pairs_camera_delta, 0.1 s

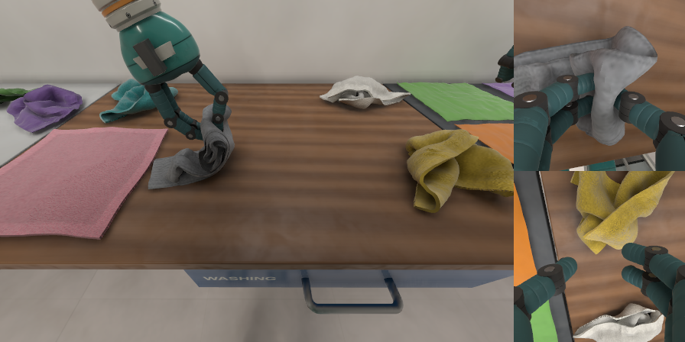R 384 -130 248, -18 70 69, -98 -13 -13, 40, tips 0 -29 145, 12 28 146, -12 28 147. L -82 -73 304, 32 63 70, 94 -31 -15, 7, tips 0 15 146, 12 -8 147, -12 -8 147. Base. Head 0 45. Camera 1035, 0 -71 -71

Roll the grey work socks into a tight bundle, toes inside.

R: position x=+0 y=+0 z=+0 thumb thumb_x=+0 thumb_y=+0 thumb_z=+0 index index_x=+0 index_y=+0 index_z=+0 middle middle_x=+0 middle_y=+0 middle_z=+0 | L: position x=-8 y=+2 z=-1 rotation rx=+1.0 ry=+3.2 rz=-4.6 grip=-7 thumb thumb_x=+0 thumb_y=-17 thumb_z=-8 index index_x=+0 index_y=+12 index_z=-6 middle middle_x=+0 middle_y=+12 middle_z=-5 | base forward=+0 left=+0 turn_left=+0.0
